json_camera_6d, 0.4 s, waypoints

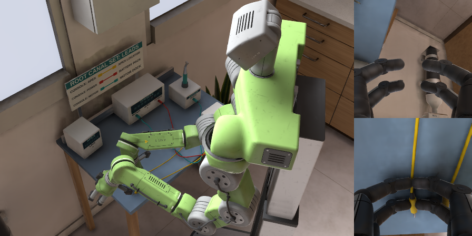R -179 267 1740, 0 69 73, 67 54 -51, 0, tips 18 -7 130, 18 6 130, -18 10 129, -18 -10 129. L -297 276 1574, -48 42 77, -31 74 -60, 24, tips 18 20 130, 18 -20 131, -18 -20 131, -18 20 131. Base. Camera 1445, 0 -69 -73
{"right": {"position": [-0.179, 0.267, 1.740], "rotation": [0.740, -0.487, 0.464, 0.673, 0.539, -0.507], "gripper": 0.000, "thumb": [0.018, -0.007, 0.130], "index": [0.018, 0.006, 0.130], "middle": [-0.018, 0.010, 0.129], "ring": [-0.018, -0.010, 0.129]}, "left": {"position": [-0.297, 0.276, 1.574], "rotation": [0.819, 0.528, 0.225, -0.312, 0.739, -0.597], "gripper": 0.024, "thumb": [0.018, 0.020, 0.130], "index": [0.018, -0.020, 0.131], "middle": [-0.018, -0.020, 0.131], "ring": [-0.018, 0.020, 0.131]}, "base": [0.000, 0.000, 0.000]}

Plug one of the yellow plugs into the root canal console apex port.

{"right": {"position": [-0.179, 0.258, 1.731], "rotation": [0.740, -0.486, 0.464, 0.672, 0.538, -0.508], "gripper": 0.000, "thumb": [0.018, 0.008, 0.118], "index": [0.018, -0.019, 0.111], "middle": [-0.018, -0.012, 0.113], "ring": [-0.018, 0.012, 0.113]}, "left": {"position": [-0.297, 0.276, 1.574], "rotation": [0.818, 0.529, 0.226, -0.313, 0.738, -0.597], "gripper": 0.024, "thumb": [0.018, 0.020, 0.130], "index": [0.018, -0.019, 0.131], "middle": [-0.018, -0.021, 0.131], "ring": [-0.018, 0.020, 0.131]}, "base": [0.000, 0.000, 0.000]}
